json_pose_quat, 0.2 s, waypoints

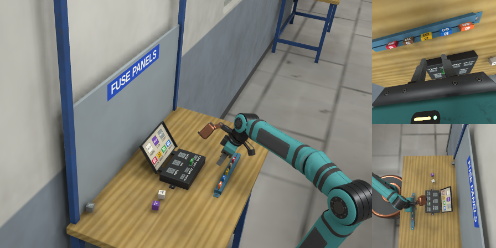R 305 -382 951, 32 -14 -94, 41 91 0, 37. Camera 617 1121 2108, -8 -83 -55, -100 4 9
{"arm": {"position": [0.305, -0.382, 0.951], "rotation": [0.175, 0.207, 0.962, -0.037], "gripper": 0.037}}

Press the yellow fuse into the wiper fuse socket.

{"arm": {"position": [0.273, -0.374, 0.934], "rotation": [0.168, 0.208, 0.963, -0.035]}}
